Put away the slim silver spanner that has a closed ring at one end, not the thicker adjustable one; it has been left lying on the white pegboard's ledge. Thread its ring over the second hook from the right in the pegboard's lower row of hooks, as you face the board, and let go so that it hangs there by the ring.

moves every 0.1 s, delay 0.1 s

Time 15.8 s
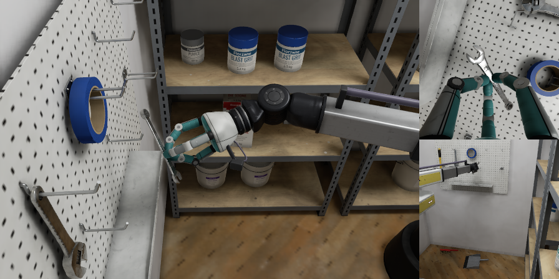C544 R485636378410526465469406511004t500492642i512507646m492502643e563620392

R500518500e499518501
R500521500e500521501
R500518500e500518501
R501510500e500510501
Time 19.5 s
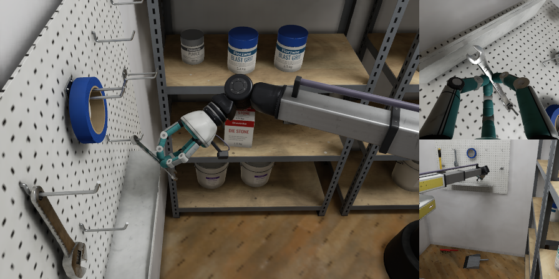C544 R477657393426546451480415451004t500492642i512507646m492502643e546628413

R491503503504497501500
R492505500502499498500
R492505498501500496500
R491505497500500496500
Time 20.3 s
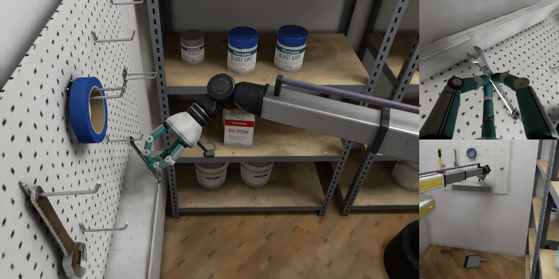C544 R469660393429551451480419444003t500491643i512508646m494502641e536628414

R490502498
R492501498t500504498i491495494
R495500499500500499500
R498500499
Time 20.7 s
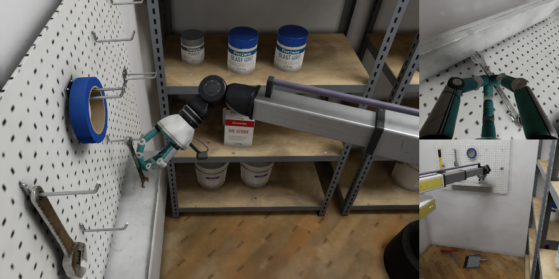C544 R465661392430552451479420444000t500492643i506503643m493502642e531629413

hold
hold
hold
Rt500493504i507504504m494506504
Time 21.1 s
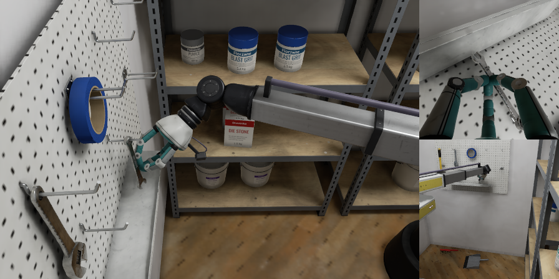C544 R465661392430553451478420445000t500492643i506504643m493502642e530629413

Rt500496504
Rt500499504
Rt500503501
Rt500505500
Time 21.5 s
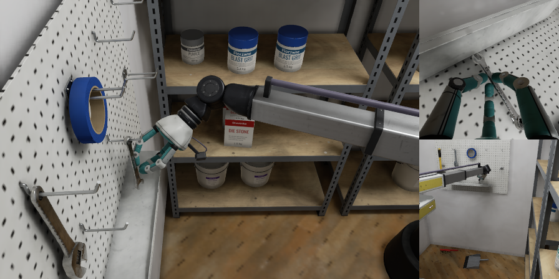C544 R465661392430553451478420445011t500489647i512507646m488507646e530629413

Rt500506500
Rt500502500i499500500
Rt500504497i493496497m507496497
Rt500509494i486492493m513492493
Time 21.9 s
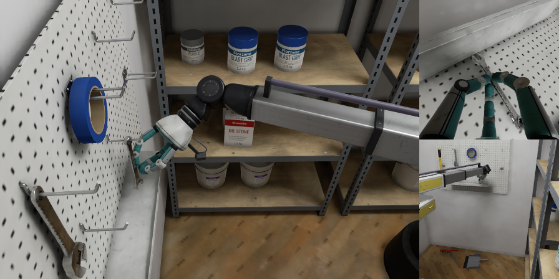C544 R465661392430553451478420445008t500494647i513507646m487508646e530629413

Rt500491501i501501501m499500501
Rt500486502i507504502m493504502
Rt500485502i510505502m490506503
Rt500488500i511506501m490506501
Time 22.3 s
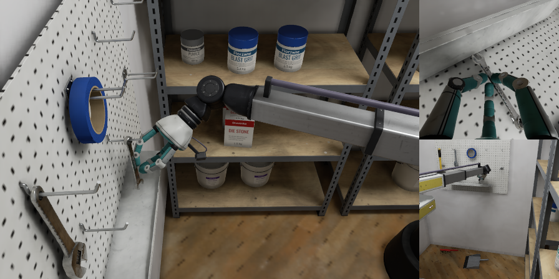C544 R465661392430553451478420445013t500485647i512507646m487507646e530629413

Rt500489500i511506500m490506500
Rt500489500i510506500m490506500
Rt500490500i509505500m491505500
hold
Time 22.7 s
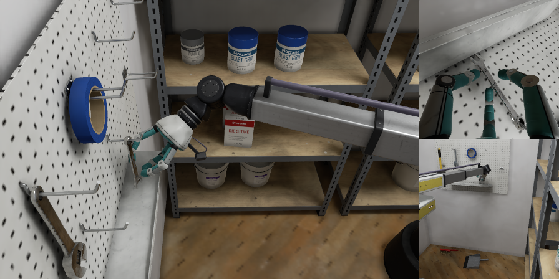C544 R465661392430553451478420445042t500471647i525514647m475514647e530629413

hold
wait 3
R501500501
hold
R502500501
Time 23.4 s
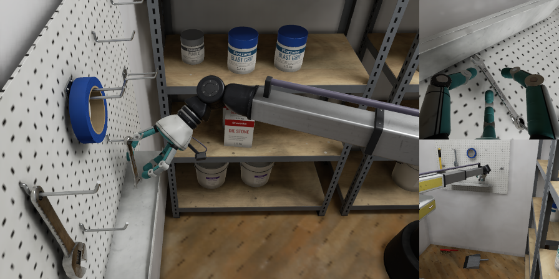C544 R465661392431553451478420445051t500466647i529517647m471517647e530629413

R504499503
R510499507
R516499511
R524500517
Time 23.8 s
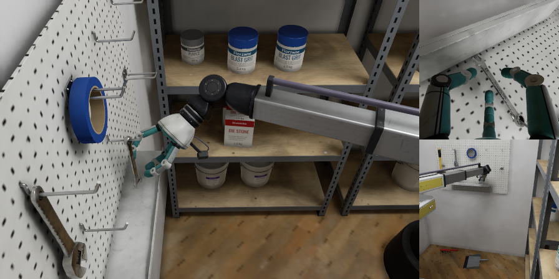C544 R467661393430553451478420445051t500466647i529517647m471517647e532629414

R532500522
R539499526
R542499529
R539500527
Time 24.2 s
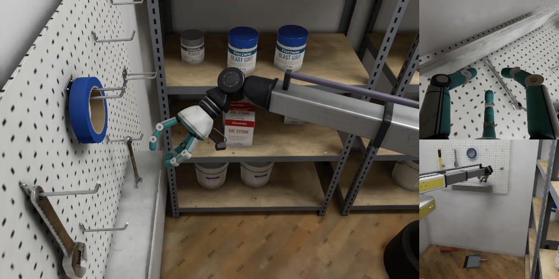C544 R479661402430552451478420445051t500466647i529517647m471517647e545629422

R531500522
R520500514
R509500506
hold
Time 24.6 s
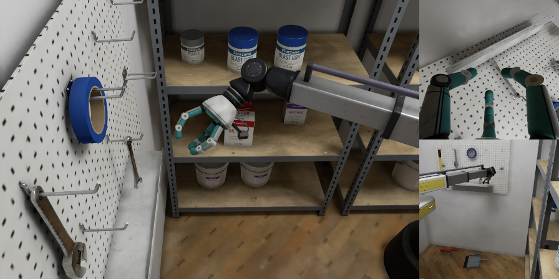C544 R493661412430552451478420445051t500466647i529517647m471517647e557629430

hold
hold
hold
hold
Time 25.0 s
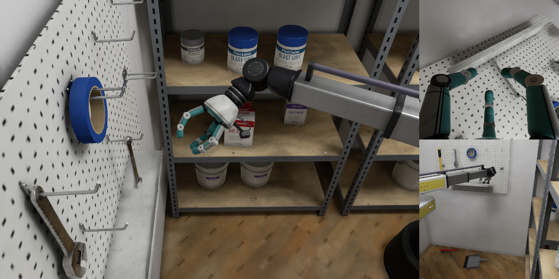C544 R493661412431553451478420445051t500466647i529517647m471517647e558629430

hold
hold
hold
hold
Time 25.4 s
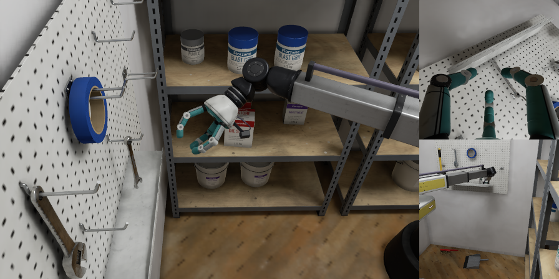C544 R493661412431553451478420445051t500466647i529517647m471517647e558629430

done
